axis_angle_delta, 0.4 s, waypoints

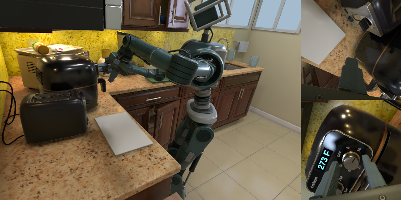R 686 -48 213, 67 74 1, 47 -42 -77, 41. L 472 262 262, 47 -14 -87, 82 -28 49, 0. Base. Camera 215 1058 549, 7 -90 -42, -99 -11 8

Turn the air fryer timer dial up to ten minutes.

right position: -5.3 -5.8 -0.1
left position: 0.0 -0.1 0.0; gripper: 5.6
base: 0.0 0.0 0.0
